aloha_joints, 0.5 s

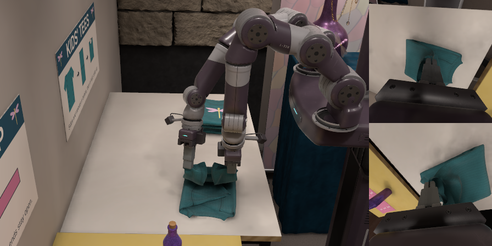R joints -33 59 18 65 24 30 -146, 488 146 133, 5 28 -96, -34 -90 -28, 2. L joints 7 42 18 120 77 18 -84, 347 159 133, -4 -30 -95, 0 95 -30, 2. Torso joints 828. Base. Camera 435 1358 967, 5 -87 -49, -100 -6 2
[0.122, 0.738, 0.307, 2.099, 1.336, 0.306, -1.463, 0.02, -0.581, 1.026, 0.307, 1.128, 0.423, 0.518, -2.554, 0.02, 0.828, 0.000, 0.000, 0.000]

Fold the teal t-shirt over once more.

[0.237, 0.834, 0.362, 1.985, 1.354, 0.310, -1.596, 0.02, -0.621, 1.159, 0.296, 1.005, 0.485, 0.477, -2.587, 0.04, 0.827, 0.000, 0.000, 0.000]
